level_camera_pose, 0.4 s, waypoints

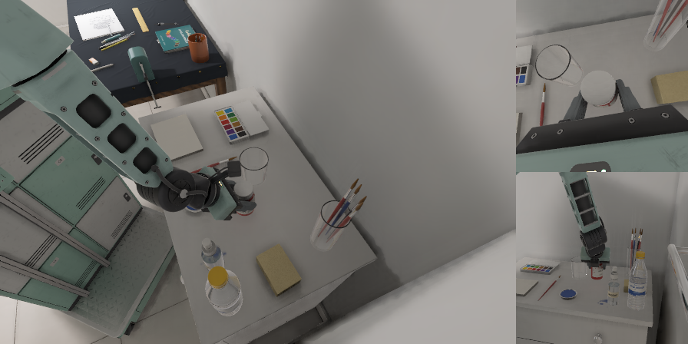R -29 547 319, 56 75 35, 53 0 -85, 50. Camera 646, 1 81 58, 100 -1 0
R493637330556575535553500415050

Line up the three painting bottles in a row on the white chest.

R484637325566575506510500400040
